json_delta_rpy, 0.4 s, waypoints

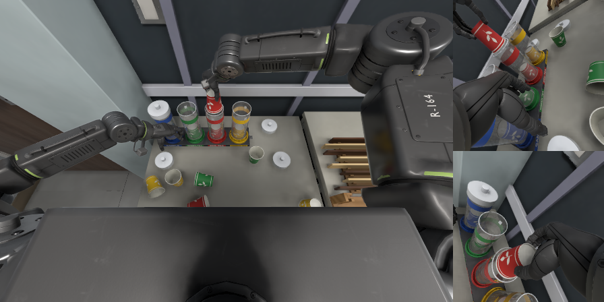R 551 53 251, -1 -1 -100, 82 57 -1, 41, tips 13 11 104, 18 65 105, 3 65 106, -10 60 102, -23 61 92. L 420 218 122, 0 0 -100, -62 79 0, 73, tips 12 4 105, 17 -79 107, 3 -83 105, -10 -83 102, -23 -83 88. Base. Head 0 63. Camera 117 1 648, 45 0 -89, 0 -100 0

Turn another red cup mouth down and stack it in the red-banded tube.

{"right": {"position": {"x": 0.3, "y": 0.5, "z": -57.3}, "rotation": {"roll": -0.4, "pitch": 0.0, "yaw": 0.0}, "grip": 0.52, "thumb": {"thumb_x": -0.1, "thumb_y": -1.1, "thumb_z": 0.0}, "index": {"index_x": 0.0, "index_y": 1.0, "index_z": 0.0}, "middle": {"middle_x": 0.2, "middle_y": 1.0, "middle_z": -0.1}, "ring": {"ring_x": 0.0, "ring_y": 0.4, "ring_z": 0.0}, "little": {"little_x": 0.1, "little_y": 0.7, "little_z": 0.0}}, "left": {"position": {"x": 0.2, "y": 0.1, "z": 0.0}, "grip": 0.91, "thumb": {"thumb_x": 0.1, "thumb_y": 0.3, "thumb_z": 0.0}, "index": {"index_x": 0.1, "index_y": -3.8, "index_z": -1.7}, "middle": {"middle_x": 0.0, "middle_y": -0.2, "middle_z": 0.0}, "ring": {"ring_x": 0.0, "ring_y": 0.1, "ring_z": 0.0}}, "head": {"pan": 0.0, "tilt": -0.1}}
